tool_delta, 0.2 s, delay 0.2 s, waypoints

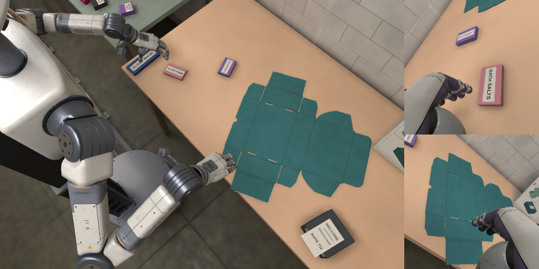R -35 912 249, 0 100 0, 75 0 66, 96, tips 15 -12 123, 21 106 124, 4 106 125, -13 107 122, -28 104 102. L -286 1054 798, 0 100 0, -100 0 -9, 96, tips 15 11 123, 21 -103 125, 4 -104 125, -12 -106 122, -28 -100 105. Camera 1933, -7 92 38, 100 7 0

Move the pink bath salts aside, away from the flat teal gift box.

R500500500 L512474497500500461500t500499500i500498499m500500500r500501500l499497498
